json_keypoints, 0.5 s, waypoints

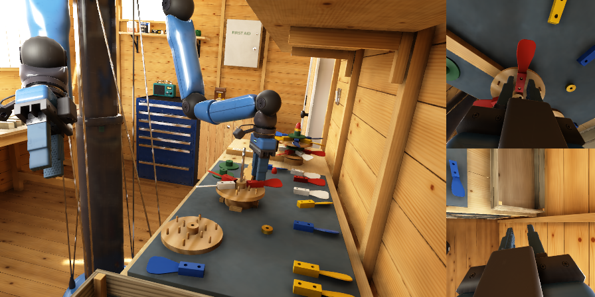R 505 -371 255, 64 -23 -73, 52 -57 64, 30. L 511 211 110, -1 -2 -100, 85 -53 0, 30. Base. Camera 1003 -512 432, -64 72 -27, 73 68 8
{"right": {"points": [428.6, -343.0, 343.0, 492.6, -356.7, 239.4, 518.3, -385.2, 271.0]}, "left": {"points": [512.1, 212.4, 229.8, 531.8, 197.3, 109.8, 489.6, 223.8, 109.9]}, "base": [0.0, 0.0, 0.000]}

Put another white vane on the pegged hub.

{"right": {"points": [428.8, -342.5, 343.1, 492.7, -356.2, 239.4, 518.5, -384.7, 271.0]}, "left": {"points": [549.1, 313.7, 235.2, 564.6, 295.2, 115.1, 531.1, 331.9, 115.3]}, "base": [0.1, -0.1, 0.000]}
